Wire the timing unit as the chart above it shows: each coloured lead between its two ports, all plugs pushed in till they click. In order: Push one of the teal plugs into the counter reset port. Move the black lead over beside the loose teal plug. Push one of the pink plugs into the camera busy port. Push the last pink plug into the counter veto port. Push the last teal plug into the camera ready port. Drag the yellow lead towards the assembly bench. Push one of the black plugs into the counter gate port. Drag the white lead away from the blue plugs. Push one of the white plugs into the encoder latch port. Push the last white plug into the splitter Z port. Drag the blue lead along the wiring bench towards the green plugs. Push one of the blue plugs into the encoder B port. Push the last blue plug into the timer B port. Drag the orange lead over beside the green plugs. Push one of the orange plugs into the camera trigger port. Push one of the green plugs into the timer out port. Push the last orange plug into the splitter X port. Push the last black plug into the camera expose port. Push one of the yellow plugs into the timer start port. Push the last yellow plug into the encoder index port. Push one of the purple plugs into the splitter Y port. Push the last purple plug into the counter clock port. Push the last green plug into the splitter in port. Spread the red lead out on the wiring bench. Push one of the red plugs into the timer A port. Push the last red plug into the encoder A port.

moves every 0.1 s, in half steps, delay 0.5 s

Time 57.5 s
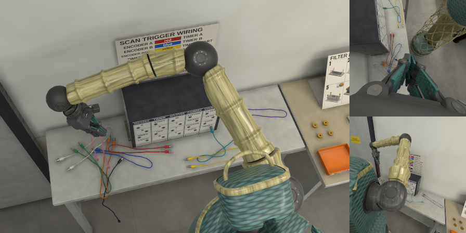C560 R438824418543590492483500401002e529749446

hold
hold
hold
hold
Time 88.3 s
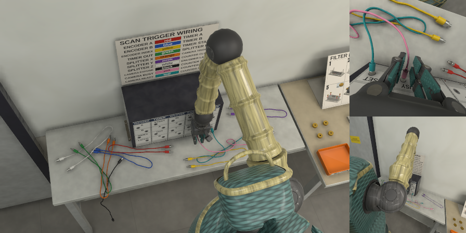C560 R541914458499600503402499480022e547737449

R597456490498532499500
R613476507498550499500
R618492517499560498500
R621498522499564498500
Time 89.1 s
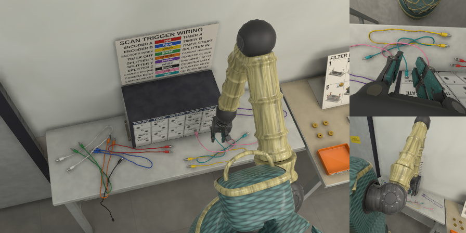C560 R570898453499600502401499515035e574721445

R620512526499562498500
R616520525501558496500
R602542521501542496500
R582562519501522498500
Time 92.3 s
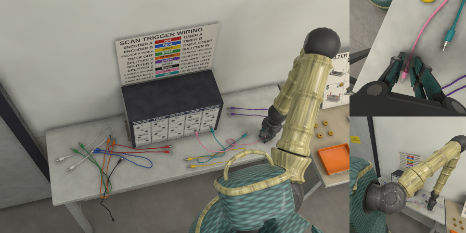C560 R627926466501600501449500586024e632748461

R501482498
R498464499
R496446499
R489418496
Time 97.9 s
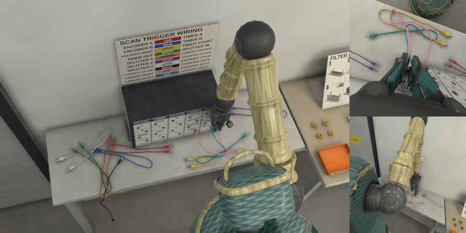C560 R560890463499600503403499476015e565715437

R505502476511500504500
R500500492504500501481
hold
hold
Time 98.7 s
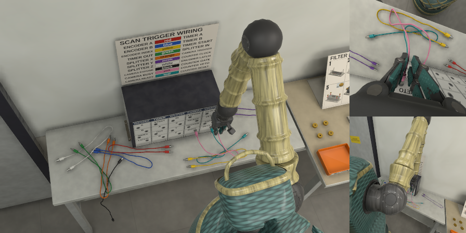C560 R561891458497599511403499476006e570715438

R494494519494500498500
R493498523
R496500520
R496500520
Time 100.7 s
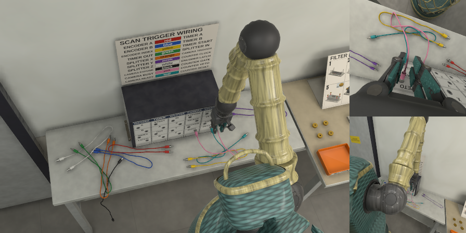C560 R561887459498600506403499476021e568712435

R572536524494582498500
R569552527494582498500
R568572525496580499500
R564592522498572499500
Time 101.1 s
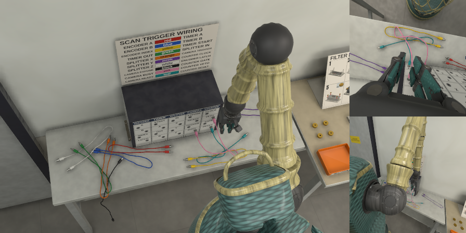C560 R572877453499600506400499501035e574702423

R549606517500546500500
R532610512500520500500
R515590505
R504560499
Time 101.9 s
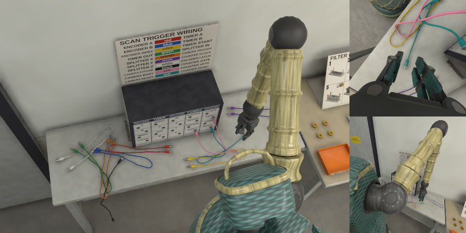C560 R596911461501600500435501576034e599733458

hold
hold
R496518505500500500491
R493536508
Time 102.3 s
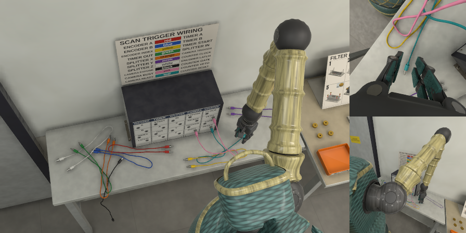C560 R596915461501600501435500576034e603738461

R496540507
R499534504
R501524498
R499516496
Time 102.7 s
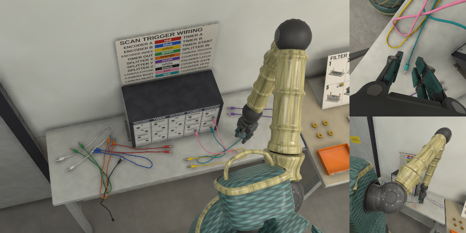C560 R596917461501600501435500576028e604739462

R499508498
R498504499500500500475
hold
hold
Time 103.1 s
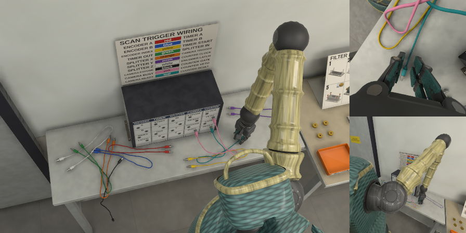C560 R595924463501600501435500576025e605746466

hold
hold
R500492500
R500480500
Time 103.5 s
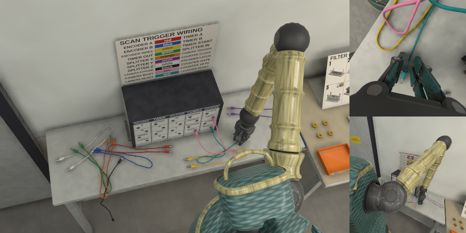C560 R595926462501600501435500576012e607749467

R499464498
R497448497
R495424496
R489402496
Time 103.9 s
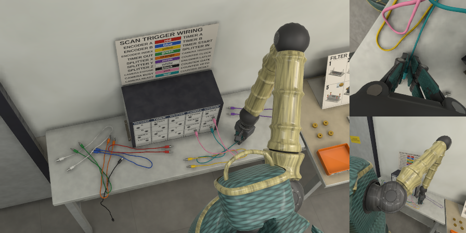C560 R595926462501600501435500576011e607749467

R478390491501496498500
R467390486501490498500
R450398480499474498500
R433410473498456499500
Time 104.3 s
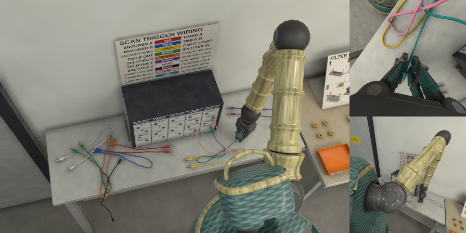C560 R595916462501600501435500576011e604741463

R416426468498440499500
R409440464500430500500
R402458460500424500500
R396472458500422500500e446478436
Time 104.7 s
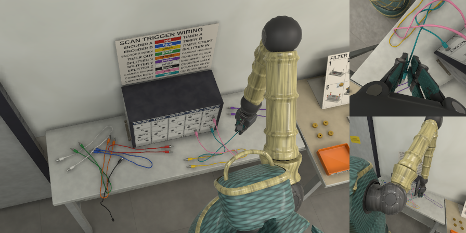C560 R589893460501600502430499572011e587719445

R393490459499422502500e450492458
R397512469499430502500e460508488
R421546497499456502500e469536539
R449572522e475560576
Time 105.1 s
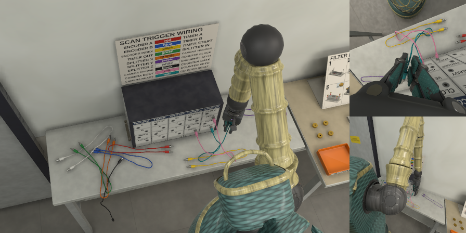C560 R568876452501600503403500525011e563703420

R472570531e489558578
R487550528e497542558
R494522513e501522532
R498504501e501508511
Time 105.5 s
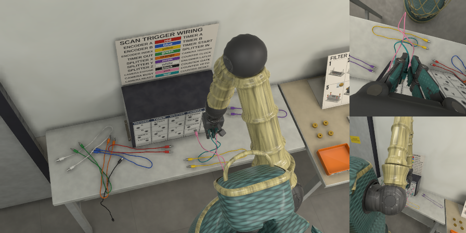C560 R547879446501600504403501478011e551705416

R498500499e501502502
Re500502500
hold
hold
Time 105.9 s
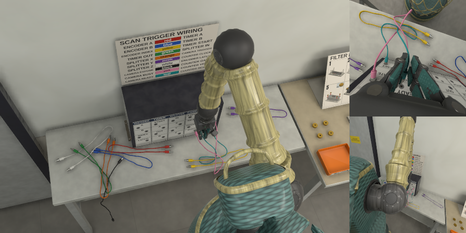C560 R543890452499600503403500477011e549714428

R497500503498496501500
R495502509496494501500
R496502513
R496500511500498500500
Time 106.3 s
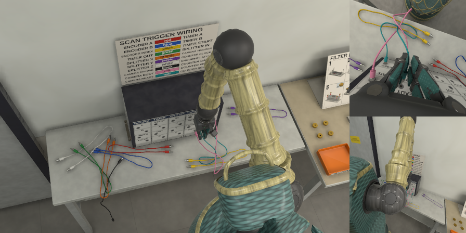C560 R543890452499600503403500477011e549715428

R497498510
R497498510
R498500514
R497500518
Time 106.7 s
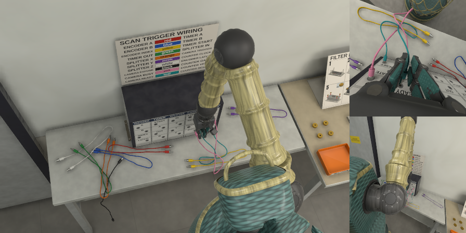C560 R542890454499600501403499474011e549715429

R495500517
R495500517
R495500517504500501500
R496502513506500502500
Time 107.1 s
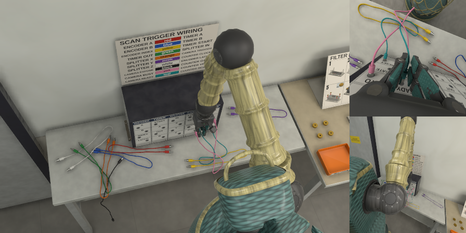C560 R542890455499600501404499473011e549716429

R495500511
hold
hold
hold
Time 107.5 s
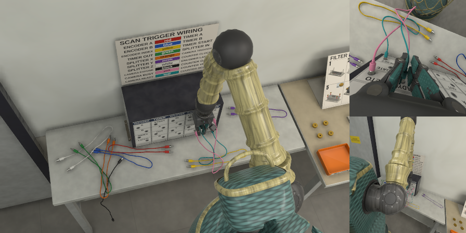C560 R542890457499600501404499474011e548716430

R497500511
hold
hold
hold
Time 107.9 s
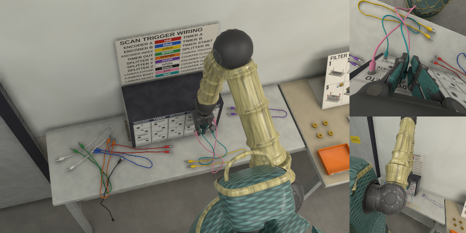C560 R541890458499600502403499474011e548716430

hold
hold
hold
hold
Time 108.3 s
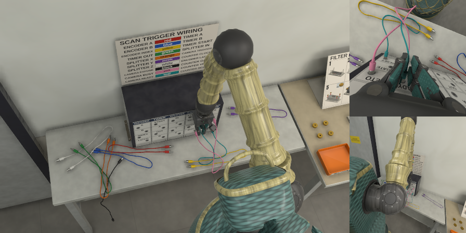C560 R541890458499600502404499474011e549716430

hold
hold
hold
hold
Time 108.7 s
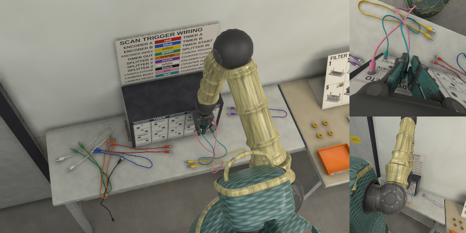C560 R541890458499600502404499474011e549716430

hold
hold
hold
hold
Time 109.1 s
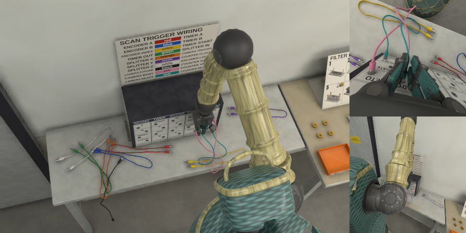C560 R541890458499600502404499474011e549716430

hold
hold
hold
hold
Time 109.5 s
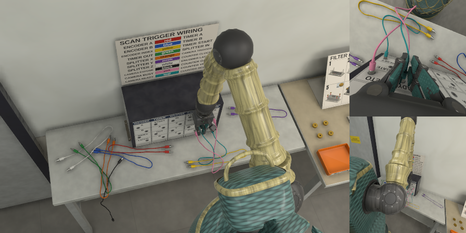C560 R541890458499600502404499474011e549716430

hold
hold
hold
hold
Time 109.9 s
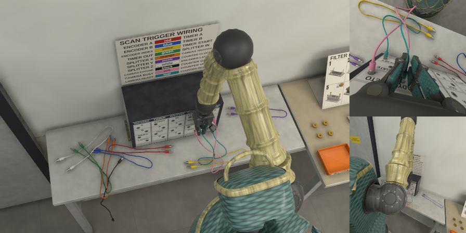C560 R541890458499600502404499474011e549716430

hold
hold
hold
hold
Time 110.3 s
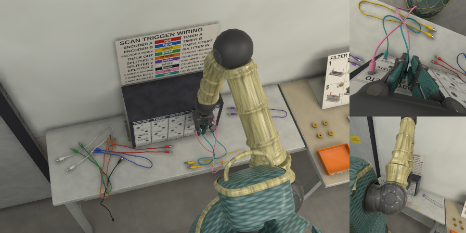C560 R541890458499600502404499474011e549716430

hold
hold
hold
hold
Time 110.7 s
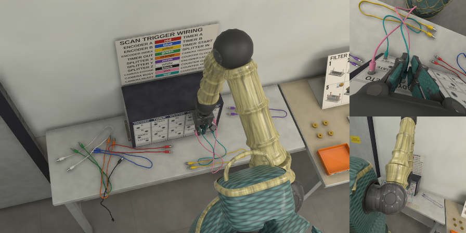C560 R541890458499600502404499474011e549716430

hold
hold
hold
hold
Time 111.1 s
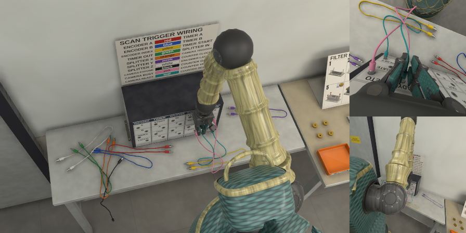C560 R541890458499600502404499474011e549716430

hold
hold
hold
hold
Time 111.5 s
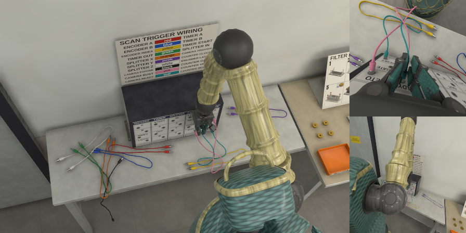C560 R541890458499600502404499474011e549716430

hold
hold
hold
hold
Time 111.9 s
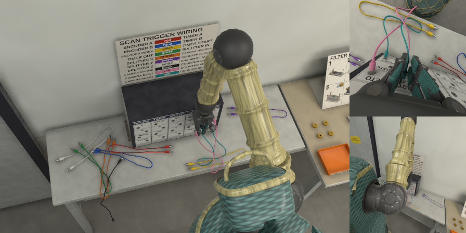C560 R541890458499600502404499474011e549716430

hold
hold
hold
hold
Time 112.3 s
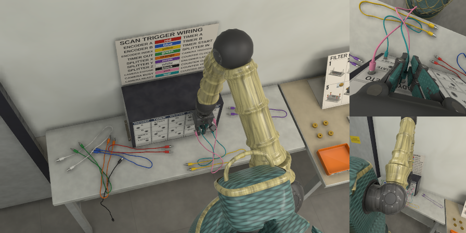C560 R541890458499600502404499474011e549716430

hold
hold
hold
hold
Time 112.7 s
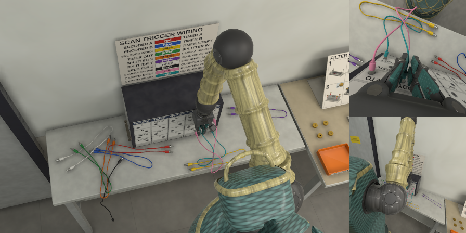C560 R541890458499600502404499474011e549716430

hold
hold
hold
hold
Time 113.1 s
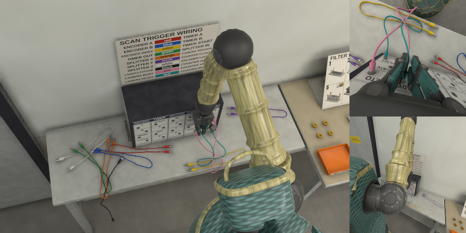C560 R541890458499600502404499474011e549716430

hold
hold
hold
hold
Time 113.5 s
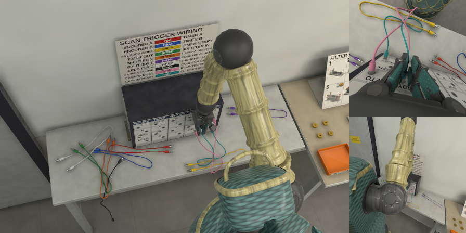C560 R541890458499600502404499474011e549716430

hold
hold
hold
hold
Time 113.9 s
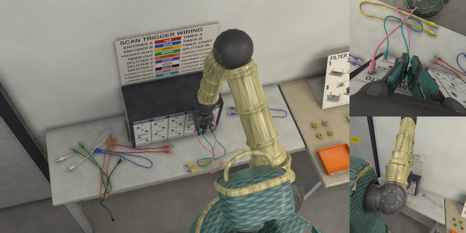C560 R541890458499600502404499474011e549716430

hold
hold
hold
hold
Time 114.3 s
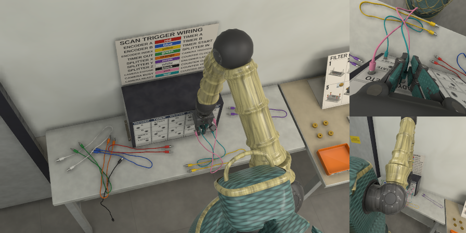C560 R541890458499600502404499474011e549716430

hold
hold
hold
hold
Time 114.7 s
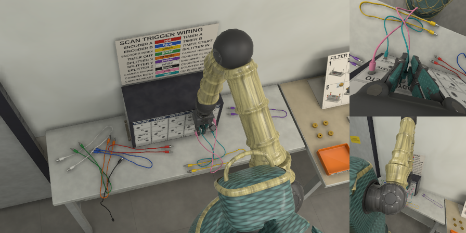C560 R541890458499600502404499474011e549716430

hold
hold
hold
hold
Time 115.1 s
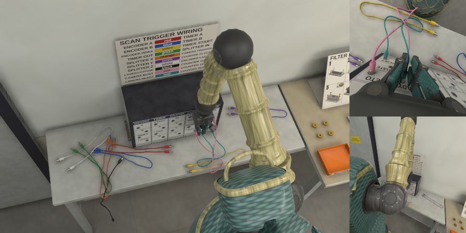C560 R541890458499600502404499474011e549716430

hold
hold
hold
hold
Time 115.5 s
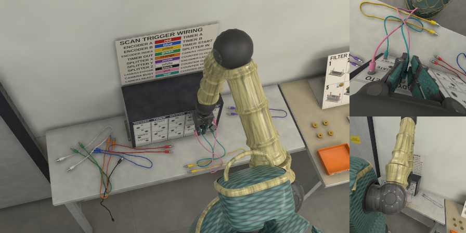C560 R541890458499600502404499474011e549716430

hold
hold
hold
hold
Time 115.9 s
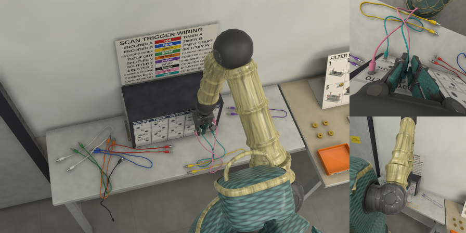C560 R541890458499600502404499474011e549716430

hold
hold
hold
hold
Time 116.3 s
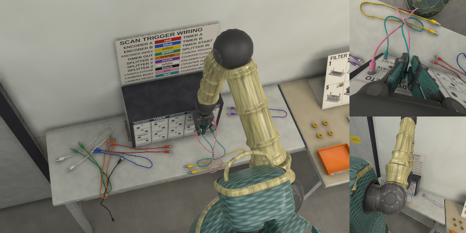C560 R541890458499600502404499474011e549716430

hold
hold
hold
hold
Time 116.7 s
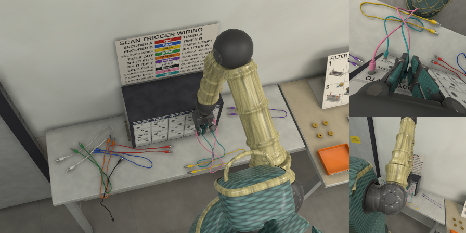C560 R541890458499600502404499474011e549716430

hold
hold
hold
hold
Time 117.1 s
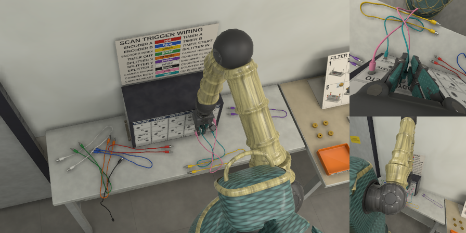C560 R541890458499600502404499474011e549716430

hold
hold
hold
hold
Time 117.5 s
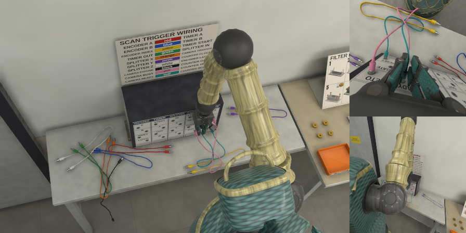C560 R541890458499600502404499474011e549716430

hold
hold
hold
hold
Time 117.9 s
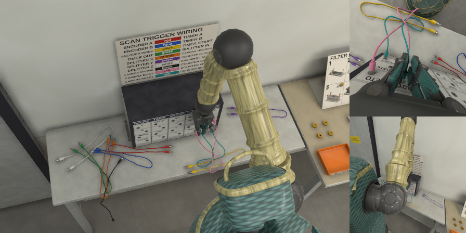C560 R541890458499600502404499474011e549716430

hold
hold
hold
hold
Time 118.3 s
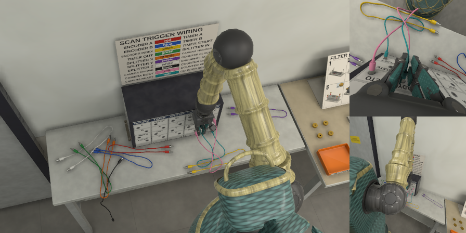C560 R541890458499600502404499474011e549716430

hold
hold
hold
hold
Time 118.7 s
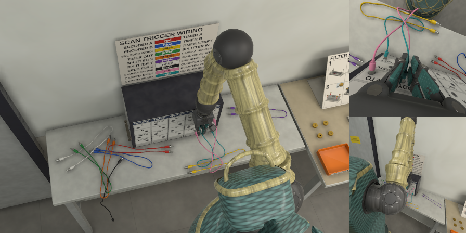C560 R541890458499600502404499474011e549716430

hold
hold
hold
hold
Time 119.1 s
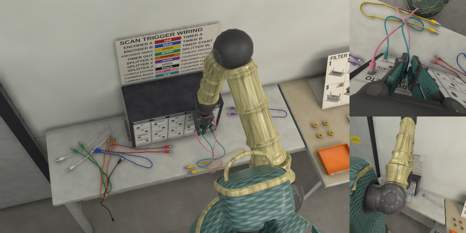C560 R541890458499600502404499474011e549716430

hold
hold
hold
hold
